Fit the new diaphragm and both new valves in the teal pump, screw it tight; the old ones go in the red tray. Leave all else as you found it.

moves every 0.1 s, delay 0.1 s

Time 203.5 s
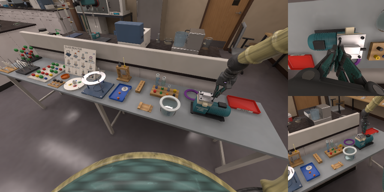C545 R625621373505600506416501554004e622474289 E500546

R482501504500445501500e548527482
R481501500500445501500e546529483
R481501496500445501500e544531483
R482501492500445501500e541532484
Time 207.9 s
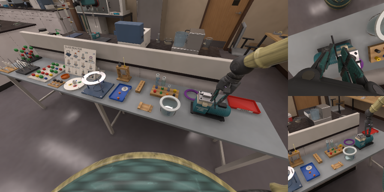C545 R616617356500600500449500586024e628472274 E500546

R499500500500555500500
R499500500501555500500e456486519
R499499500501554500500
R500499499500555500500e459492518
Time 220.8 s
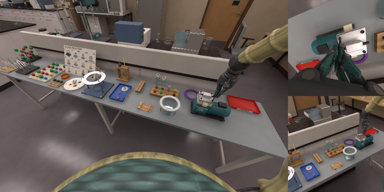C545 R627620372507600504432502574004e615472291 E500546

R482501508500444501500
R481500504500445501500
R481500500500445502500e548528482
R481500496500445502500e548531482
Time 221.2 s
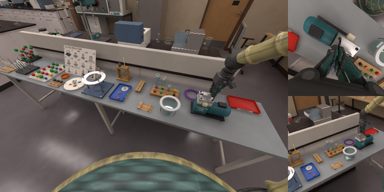C545 R620620375501600507400501499004e633480284 E500546

R483500494500448501500e541531485
R488501494500462500500e528523490
R492500496500477500500
R496499498
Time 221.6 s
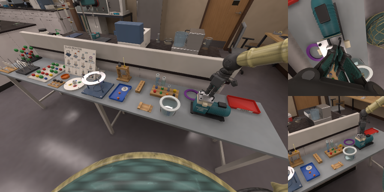C545 R614620373496600506422501437004e650492278 E500546

R500497500500501500500
R501495501500507500500
R501493502500510500500
R503488503500516500500
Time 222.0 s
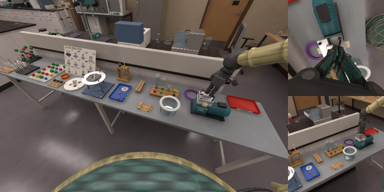C545 R614619373496600506421501439004e650492277 E500546

R507485504500524500500e485484497
R510489504500537500500e476479503
R511496504500547500500e465474511
R510499504500552500500e457471517
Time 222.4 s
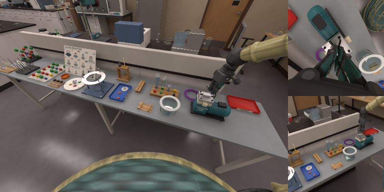C545 R618615375499600507402500479004e644485277 E500546

R508499503500553500500e453473519
R505499499500553500500e450475519
R502499496500552500500e448478519
R499499495500552499500e447481519
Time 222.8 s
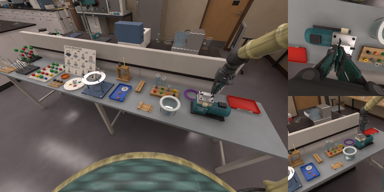C545 R621615375504600506417500556004e624474285 E500546

R496499493500553499500
R494499491500553500500
R492499489500552500500
R489500487500552500500e450492515
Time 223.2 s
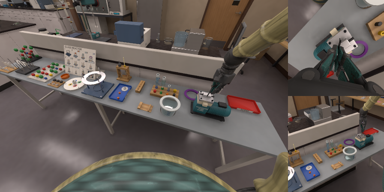C545 R619614372507600502481500598004e601466293 E500546

R487500487500553500500e453495513
R487499488500553500500e453497513
R487500488500553500500
R486506488500553500500
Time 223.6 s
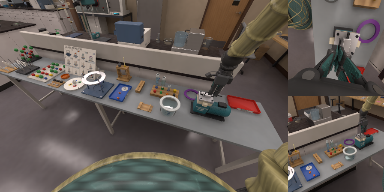C545 R614614366506600496557500582004e579464299 E500546

R485512490500552500500
R484512493500552500500e464510518
R484509496501551500500e466510515
R485504498501544500500
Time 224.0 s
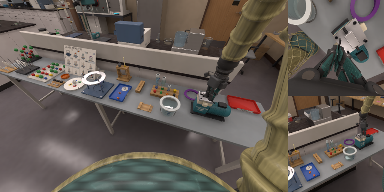C545 R608619362502600493599499516004e561467306 E500546

R488501500500534500500
R492500501500523501500
R496500502500514501500
R499499501500507500500
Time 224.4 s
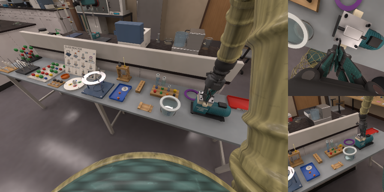C545 R603620362498600493596500471004e549471311 E500546

hold
hold
hold
hold
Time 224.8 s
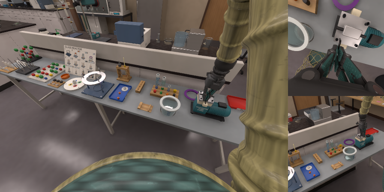C545 R603620363498600493595500467004e547472311 E500546

hold
hold
R495500498501502501500
R491500497501504501500
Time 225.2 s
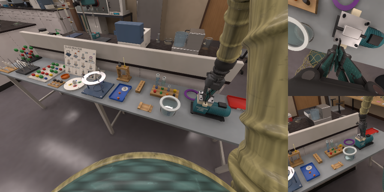C545 R603620363498600494594500467004e547472311 E500546

R493500497
R496501499
hold
hold
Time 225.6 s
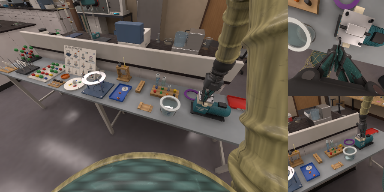C545 R600620362497600494593501464004e546471310 E500546

R500499499
hold
hold
hold
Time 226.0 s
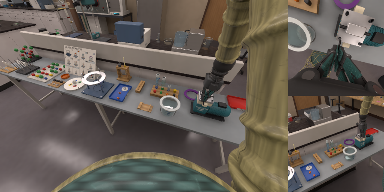C545 R600620362497600494593501464004e546471310 E500546

R500502500
R500503500500499500500
R501503500500498500500
R501502499500497500500
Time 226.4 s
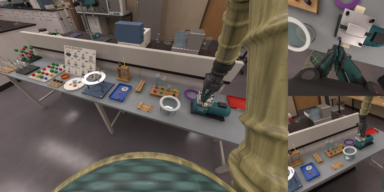C545 R600621362497600494594501465004e547471311 E500546

R501502500500496500500
R501502500499496500500
R501501500
hold
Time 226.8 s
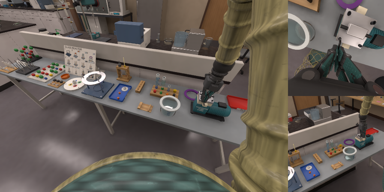C545 R601622362497600493595501470004e548471311 E500546

hold
R499500500500502500500
R499499501500503500500
R499499502500503500500
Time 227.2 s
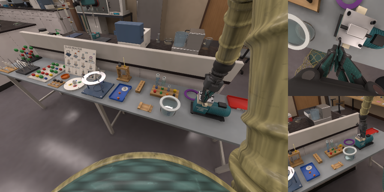C545 R601622362497600494595501469004e548471311 E500546

R500499502
hold
R501499502
hold
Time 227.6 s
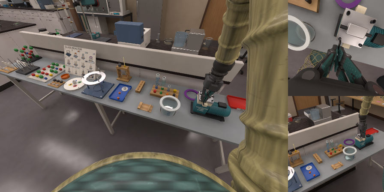C545 R601621362496600493594501467004e548472312 E500546

hold
R500500501
R501501500501496499500
R507501499501477499500e521494494
R514501498500456500500e539490489
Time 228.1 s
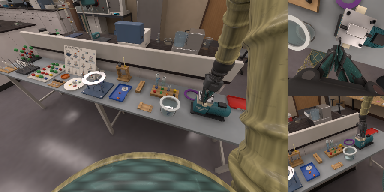C545 R601622362497600493595501469004e548472312 E500546

R518501501500447501500e546490488
R518501505500444501500e546493489
R516501509500444500500e543496490
R514501511501445499500e542498490
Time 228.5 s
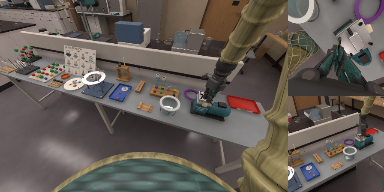C545 R607621362501600493592502540004e565468307 E500546

R511501514501445500500e543499490
R508501516501444500500e544501491
R505501518501444500500e545503490
R501501518501445501500e545506490
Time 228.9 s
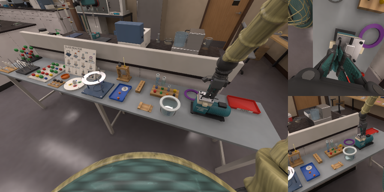C545 R613621369507600497523501597004e588468302 E500546

R497501518500445501500e545508490
R494501517501445501500e546510489
R490501515501444501500e547512489
R487501513501445501500e548515489
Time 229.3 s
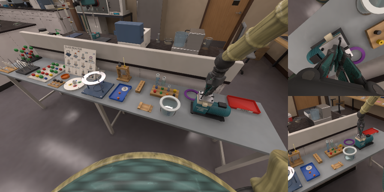C545 R612621375507600501453502588004e601470299 E500546

R485501510500445501500e549518488
R483501507500444501500e550522488
R482501503500444501500e549524488
R481501500500445501500e548526489
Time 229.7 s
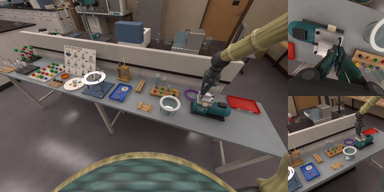C545 R606621380504600506403502525004e620477294 E500546

R482501496500445502500
R483501492500445502500
R485501489500445501500e541530488
R487501486500444501500e540532488
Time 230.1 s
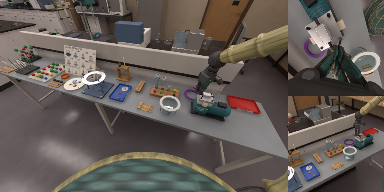C545 R598621379497600506422501438004e642491289 E500546

R490501483499445501500e538533487
R494501482499445501500e535532487
R498501481499445501500e532531487
R502500481499445501500e529530487
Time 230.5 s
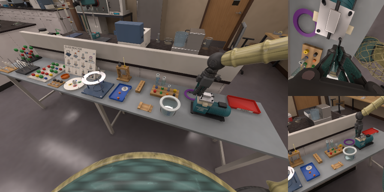C545 R594621373495600502482501402004e653500285 E500546

R506500482499445501500e526529487
R509501484499445500500e523527488
R512501487499446500500e519525489
R513501489499449500500e516521490
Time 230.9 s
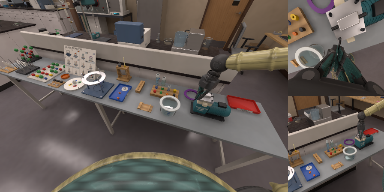C545 R596621365494600497560501420004e665513279 E500546

R511501493499461499500e511515493
R507501496500475499500e506508496
R503501499499488499500
hold
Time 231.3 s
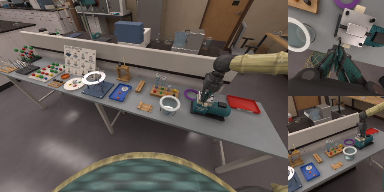C545 R601621362497600494595501469004e670519276 E500546

R500501500
hold
R500500500500500500500
hold
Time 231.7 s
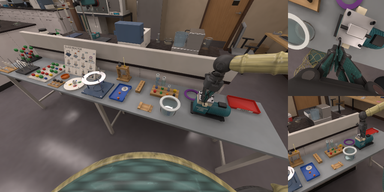C545 R601621362497600494596501470004e670519276 E500546

hold
hold
R499500500500500500518
hold
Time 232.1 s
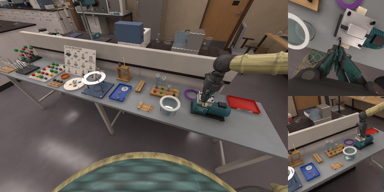C545 R601621362497600494596501471004e670519276 E500546

R499501500500501500500
hold
hold
R499496500
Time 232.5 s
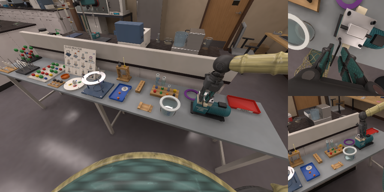C545 R601621362497600494595501470024e670519276 E500546

R499491500
R499490499502509499500
R499492498505521497500
R499495498505534496500e497488492
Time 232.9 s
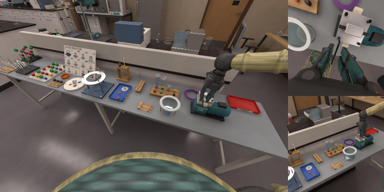C545 R601618361498600496592500461024e669518274 E500546

R499498499503546498500
R499500500501552500500
R500500500500553500500e487479502
R499499500499553500500
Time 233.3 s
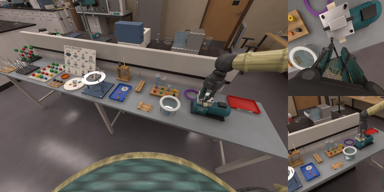C545 R601617361500600500546500411024e666511273 E500546

R499499499500553500500e484478503
R500499500500553499500
R500500499500554500500e479475504
R499500500500555500500e478475504
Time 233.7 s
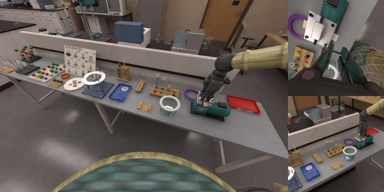C545 R601617361500600500469500405024e659501274 E500546

R499499500500557500500
R499499500500558500500e469469506
R499499500500558500500
R499500500500558500500e463470509
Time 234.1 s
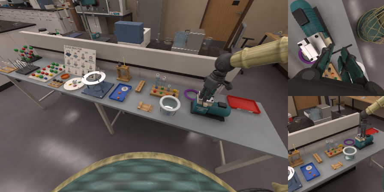C545 R601618361500600500404500472024e644485277 E500546

R500499500500558500500
R500499500500559500500e456471511
R499499500500558500500
R499500500500558500500e452476513
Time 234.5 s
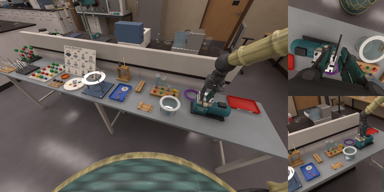C545 R601618361500600500412500547024e630476280 E500546

R500500499500558500500
R500500499500559500500e451482513
R500499500499558500500
R500499500499558500500e452489514
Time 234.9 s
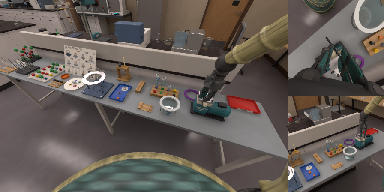C545 R601618361500600500480500598024e609466286 E500546

R499499500500558499500
R499500500500558499500e453494514
R499500500500558500500
R500500500500558500500
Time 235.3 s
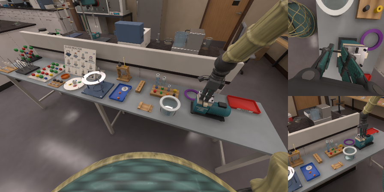C545 R601618361500600500563500578024e588462292 E500546

R500500500500558500500e454501514
R499499500500556500500
R499499499500548500500e455505515
R500500499500538499500e449509518
